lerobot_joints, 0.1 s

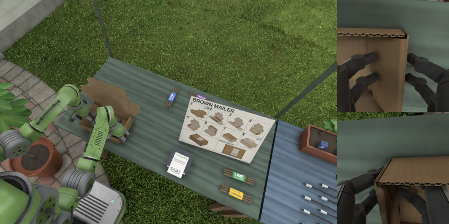R joints -13 -18 64 52 34 -124 -35, 473 -147 26, 0 -16 -99, 0 99 -16, 3, tips 18 -11 143, 18 7 142, -18 10 143, -18 -9 144. L joints -14 -13 61 56 49 -129 -26, 485 87 52, 0 -4 -100, -6 100 -4, 44, tips 18 28 147, 18 -32 146, -18 -31 146, -18 28 147. Torso joints 791. Base. Camera 201 -523 1079, 45 17 -88, 42 -91 3
{"right_j1.pos": -13.3, "right_j2.pos": -17.8, "right_j3.pos": 64.2, "right_j4.pos": 51.7, "right_j5.pos": 34.0, "right_j6.pos": -124.3, "right_j7.pos": -34.9, "right_grip.pos": 2, "right_thumb_x.pos": 18.2, "right_thumb_y.pos": -11.2, "right_thumb_z.pos": 143.4, "right_index_x.pos": 18.4, "right_index_y.pos": 7.5, "right_index_z.pos": 142.2, "right_middle_x.pos": -18.4, "right_middle_y.pos": 9.7, "right_middle_z.pos": 142.5, "right_ring_x.pos": -18.4, "right_ring_y.pos": -8.9, "right_ring_z.pos": 143.5, "left_j1.pos": -13.9, "left_j2.pos": -13.1, "left_j3.pos": 60.6, "left_j4.pos": 56.2, "left_j5.pos": 48.9, "left_j6.pos": -129.1, "left_j7.pos": -25.9, "left_grip.pos": 35, "left_thumb_x.pos": 18.3, "left_thumb_y.pos": 27.8, "left_thumb_z.pos": 146.7, "left_index_x.pos": 18.4, "left_index_y.pos": -31.7, "left_index_z.pos": 146.4, "left_middle_x.pos": -18.4, "left_middle_y.pos": -31.2, "left_middle_z.pos": 146.3, "left_ring_x.pos": -18.4, "left_ring_y.pos": 27.6, "left_ring_z.pos": 146.5, "t1.pos": 790.6, "forward.pos": 0.0, "left.pos": 0.0, "turn_left.pos": 0.0}

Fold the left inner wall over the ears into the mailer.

{"right_j1.pos": -13.3, "right_j2.pos": -17.4, "right_j3.pos": 63.6, "right_j4.pos": 51.1, "right_j5.pos": 33.7, "right_j6.pos": -124.1, "right_j7.pos": -35.1, "right_grip.pos": 0, "right_thumb_x.pos": 18.2, "right_thumb_y.pos": 14.5, "right_thumb_z.pos": 126.6, "right_index_x.pos": 17.4, "right_index_y.pos": -19.6, "right_index_z.pos": 127.2, "right_middle_x.pos": -19.4, "right_middle_y.pos": -18.6, "right_middle_z.pos": 127.4, "right_ring_x.pos": -19.4, "right_ring_y.pos": 26.8, "right_ring_z.pos": 117.6, "left_j1.pos": -15.0, "left_j2.pos": -11.9, "left_j3.pos": 58.0, "left_j4.pos": 55.8, "left_j5.pos": 45.2, "left_j6.pos": -127.1, "left_j7.pos": -26.7, "left_grip.pos": 28, "left_thumb_x.pos": 18.3, "left_thumb_y.pos": 22.8, "left_thumb_z.pos": 145.7, "left_index_x.pos": 18.4, "left_index_y.pos": -25.7, "left_index_z.pos": 145.3, "left_middle_x.pos": -18.4, "left_middle_y.pos": -25.2, "left_middle_z.pos": 145.3, "left_ring_x.pos": -18.4, "left_ring_y.pos": 21.6, "left_ring_z.pos": 145.5, "t1.pos": 790.2, "forward.pos": 0.0, "left.pos": 0.0, "turn_left.pos": 0.0}
